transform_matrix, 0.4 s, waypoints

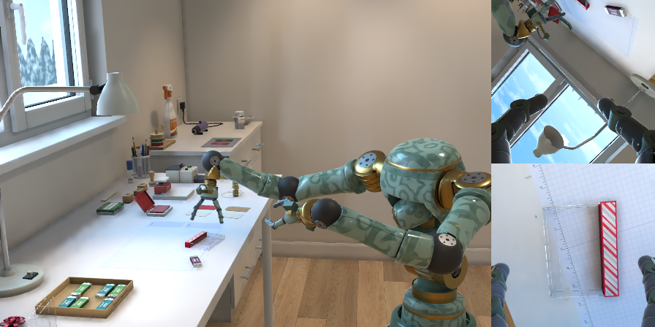R 451 -478 77, 26 16 -95, 51 -86 0, 83, tips 0 -50 96, 0 49 97. L 493 -89 197, 14 -97 -20, 74 24 -63, 33, tips 0 22 96, 0 -22 97. Camera 1321 1050 636, -54 -81 -22, -83 56 -3
right matrix: 0.820 0.509 0.262 0.451 0.485 -0.860 0.157 -0.478 0.305 -0.002 -0.952 0.077; gripper: 0.083; thumb: 0.000 -0.050 0.096; index: 0.000 0.049 0.097
left matrix: -0.660 0.738 0.137 0.493 0.064 0.237 -0.970 -0.089 -0.748 -0.632 -0.204 0.197; gripper: 0.033; thumb: 0.000 0.022 0.096; index: 0.000 -0.022 0.097

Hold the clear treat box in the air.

right matrix: 0.814 0.509 0.281 0.452 0.481 -0.861 0.167 -0.486 0.327 0.000 -0.945 0.016
left matrix: -0.659 0.740 0.137 0.493 0.064 0.236 -0.970 -0.089 -0.750 -0.630 -0.202 0.197
